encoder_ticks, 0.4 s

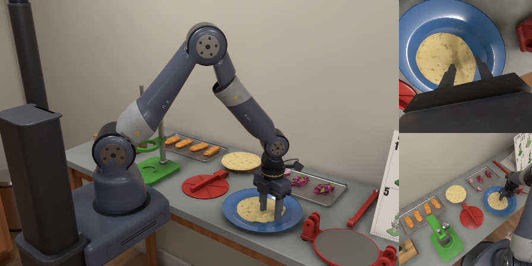R joints 46 48 93 0 39 -31, 365 -313 25, -1 0 -100, -25 -97 0, 50. Torso joints 587. Base. Camera -540 -811 690, 71 60 -37, 64 -77 -2
2567,2592,3111,2045,2492,1698,50,587,0,0,2048

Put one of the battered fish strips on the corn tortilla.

2503,2474,3118,2045,2602,1757,57,587,0,0,2048
